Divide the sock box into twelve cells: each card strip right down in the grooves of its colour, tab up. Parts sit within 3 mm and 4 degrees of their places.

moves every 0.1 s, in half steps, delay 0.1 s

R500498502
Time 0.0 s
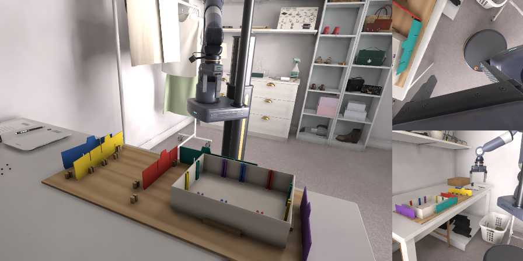C521 R517552494501600500458500591110e518448566

B501503503
R498500502 B504512510
B508525521
B511537531
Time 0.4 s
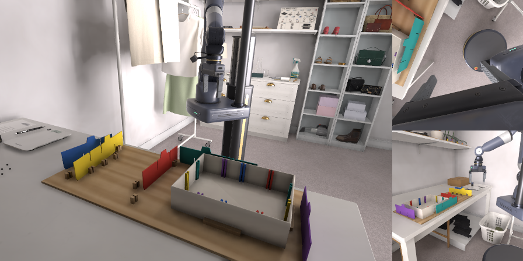C521 R519552491501600500456500590110e518448564

B514546539
B516553545
B517559550
B518561552
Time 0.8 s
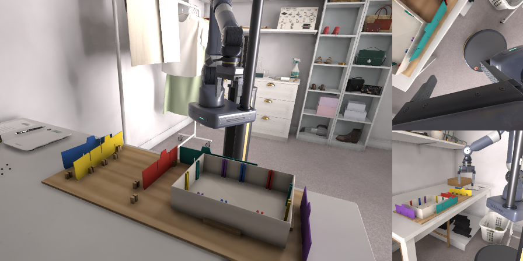C521 R535552469501600500445500584110e524448543

B518562553
B517558550
B515553546
B513545539
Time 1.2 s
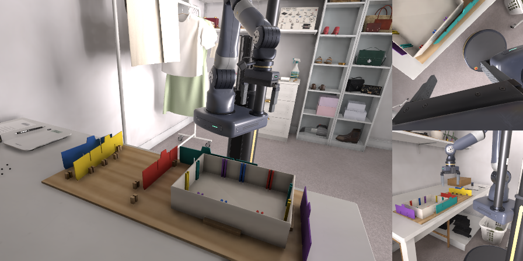C521 R559552444501600501433500574110e537448515

B511535530
B508524521
B504512510
hold
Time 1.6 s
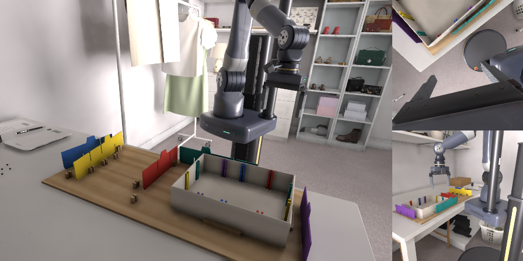C521 R573552432500600501427500568110e547448500

hold
hold
hold
hold
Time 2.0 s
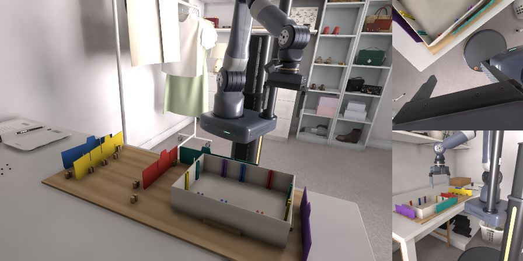C521 R573552433501600500427500568110e547448499

hold
R494500502500500500460
R484504501500498500460
R462512498500496500460
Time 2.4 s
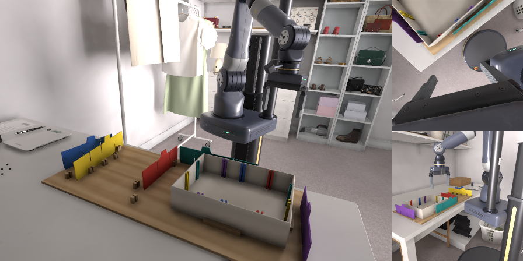C521 R572552432500600501427500568103e547448499

R438520497500494500460
R410528497500492500460
R390536494500490500460
R377540493500488500460
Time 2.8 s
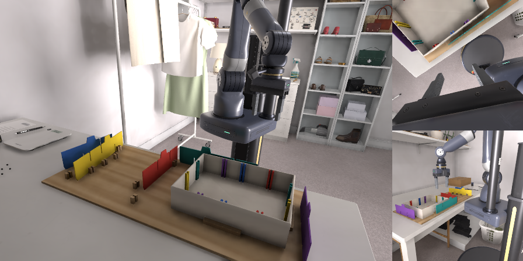C521 R557557431501600501424500565067e545448498

R371542493500488502465
R369542493498488502500
R371542493498486502500
R371542493500486502500
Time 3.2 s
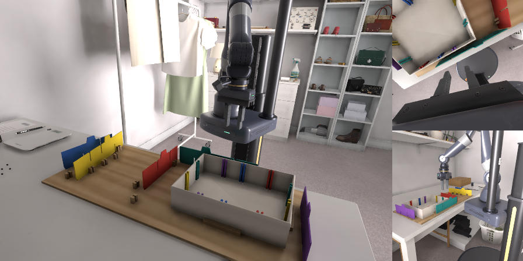C521 R530567429501600500418501557031e538450491

R371542493500488502500
R371542493500488502500
R369542493500488502500
R373542493498488502500
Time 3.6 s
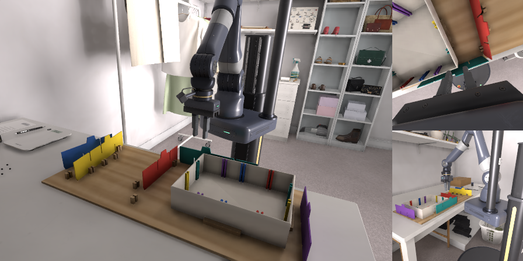C521 R503576427501600500413500549028e526454481

R381540493498488502500
R401532493500490502500
R424524496500492502500
R456512498
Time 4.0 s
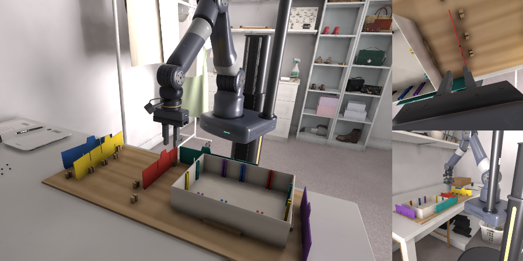C521 R479584425500600500409500542028e512462474

R480504499
R492500500
hold
hold
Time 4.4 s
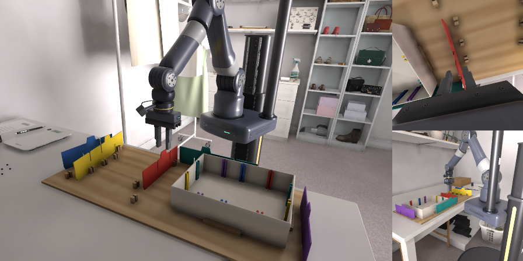C521 R475585425500600500409500541028e508465472

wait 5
R500506504
R502516504500498498500
R502524502
R500528500498500500490
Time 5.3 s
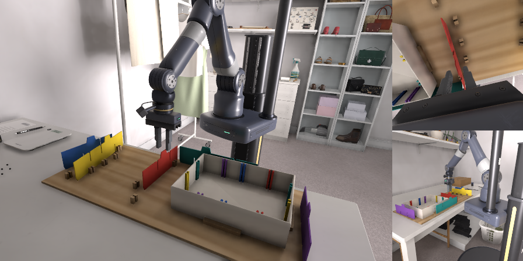C521 R475587425500600500409500541028e508465472

R500524502498500500500
R500518502
R500508502
hold
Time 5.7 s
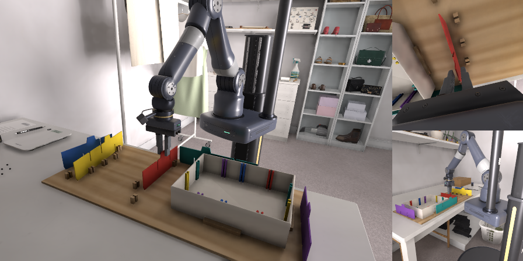C521 R475592425501600499409501541018e506468469

R500498502500500500482
hold
hold
hold
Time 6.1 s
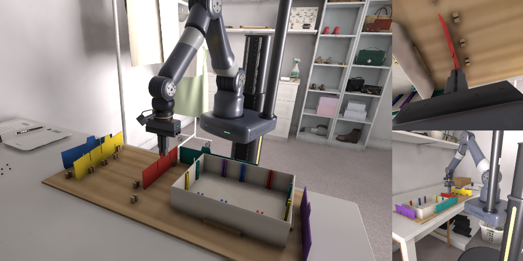C521 R475592425501600499409501541003e505468469

hold
hold
R500488502
R500472502
R500442502
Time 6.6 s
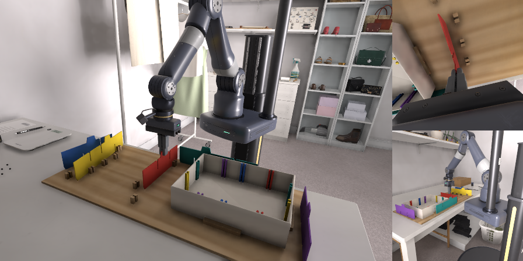C521 R475591425501600499409501541002e506468469

R502414502
R504400502
R508402498
R525426487
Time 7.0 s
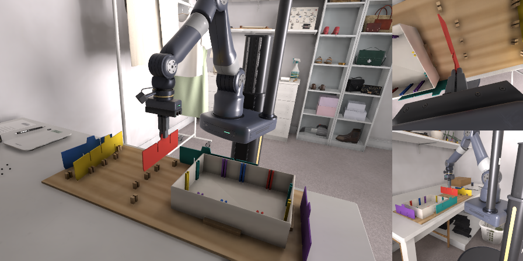C521 R476573425501600499409501540002e512460477

R551456475
R578480460
R599492446
R613498440
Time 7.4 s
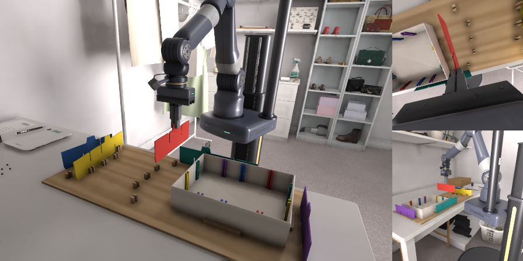C521 R489564418500600500409500540002e519457480

R619500437
R619500437
R619500435498500500500
R619498435
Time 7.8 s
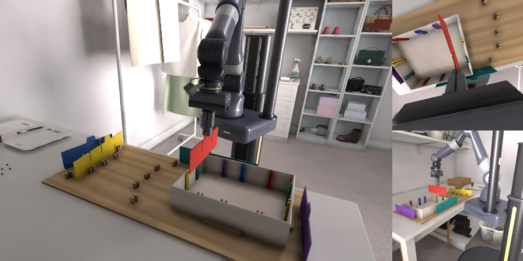C521 R514564405500600500409500540002e529458474

R619500437
R617502437
R613506442
R595520449
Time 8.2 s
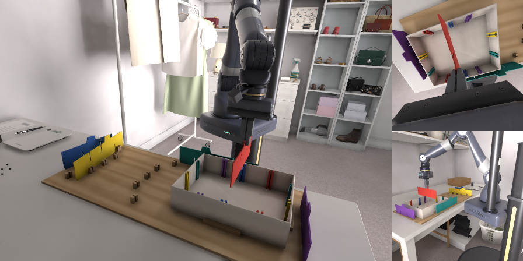C521 R540565391500600500409500540002e539462465

R574532462
R545530475
R521518489
R506508498
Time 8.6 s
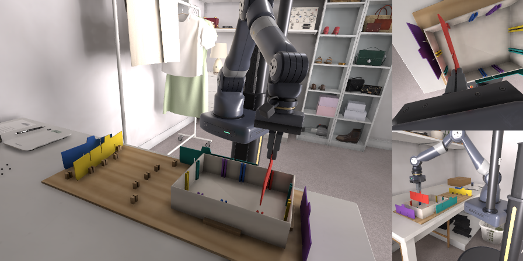C521 R554571383500600500409500540002e546469457

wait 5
R498498502
hold
R498498502
hold
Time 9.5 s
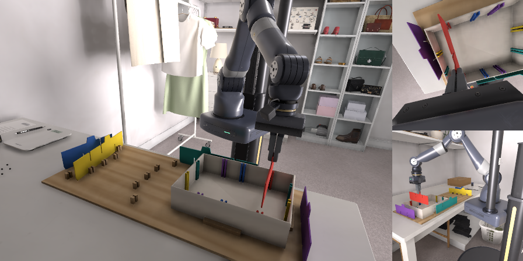C521 R554571383500600499409500540002e546469456

hold
R498500502
R498504502502500500500
R498508504
R498508502
R498510502
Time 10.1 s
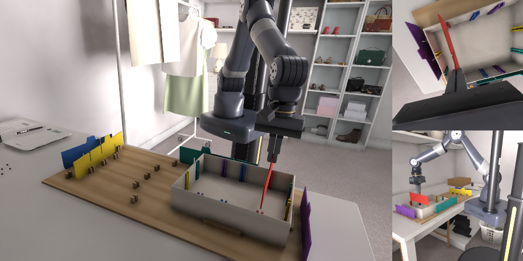C521 R554572383500600500409500540002e546470455

R498514502
R500522502
R500528502
R500536504
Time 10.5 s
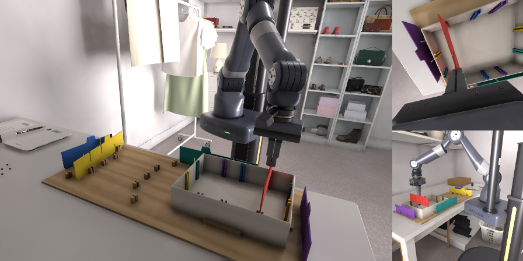C521 R554576383500600500409500541002e546471454

R500544502
R500548502
R498548502
R498542502
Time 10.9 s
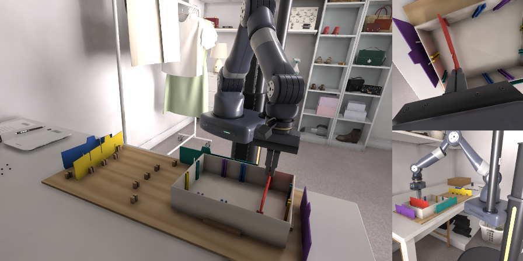C521 R554584383500600500409500540002e547475451

R500538502
R500530504
R500522502
R500512502
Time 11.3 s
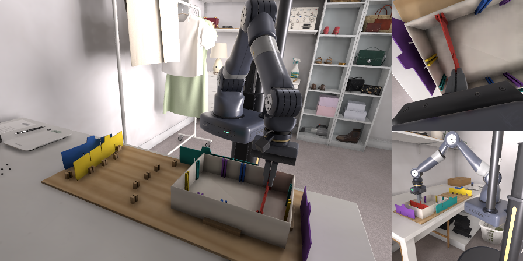C521 R554591383500600500409500541002e547478448

hold
hold
R498508502500500498526
R498504502
hold
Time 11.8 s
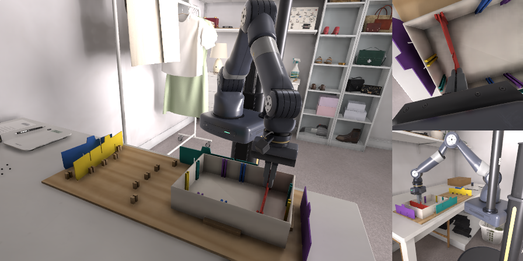C521 R554592383500600500409500540004e547478448

R500496502500500500500
hold
hold
hold
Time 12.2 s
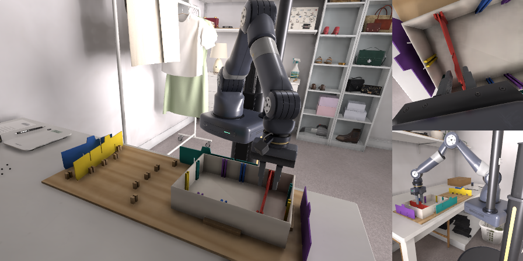C521 R554592383501600500409500541028e547479447

R500486504
R500472504
R498460504
R492456504
R477470513
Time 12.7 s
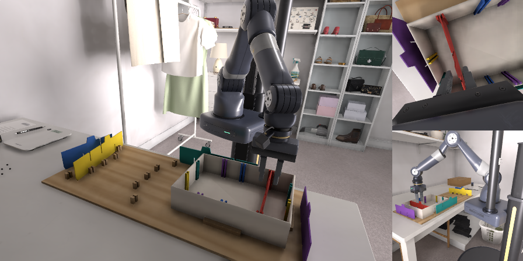C521 R554587384501600500409500541028e547476450

R457488522500498500500
R430498538500496500500
R405498549500496500500
R389498558500496500500
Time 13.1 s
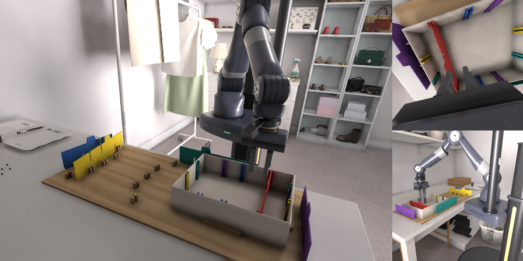C521 R545583388501600500408500539028e542471454

R385500560500496500500
R385498562500494500500
R385498562500494502500
R383498563500496502500
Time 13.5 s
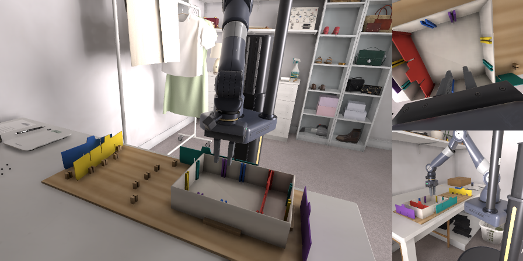C521 R520583400501600500407501536028e530466461

R383498563500496502500
R381500563500494500500
R385500562500494500500
R385498562500496502500
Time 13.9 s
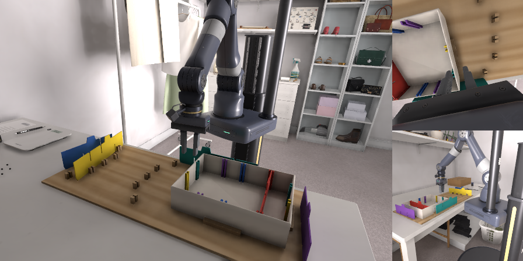C521 R495583413501600500405501532028e518464468

R383498563500496502500
R383498561500496502500
R383500563502494502500
R383500563
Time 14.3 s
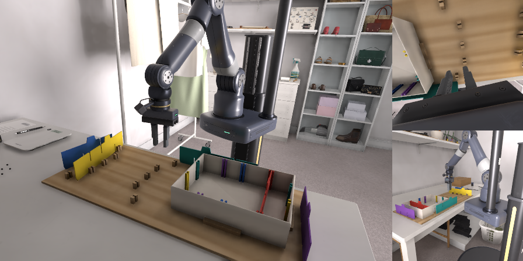C521 R470583426501600499404501529028e506465474

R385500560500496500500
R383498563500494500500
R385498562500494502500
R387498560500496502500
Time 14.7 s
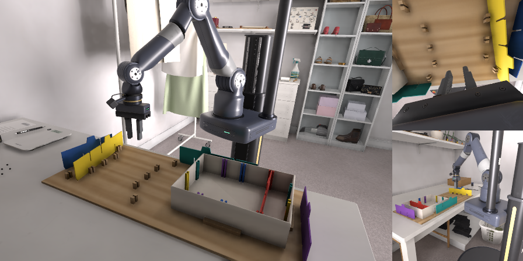C521 R444583439501600499403501525028e493469480

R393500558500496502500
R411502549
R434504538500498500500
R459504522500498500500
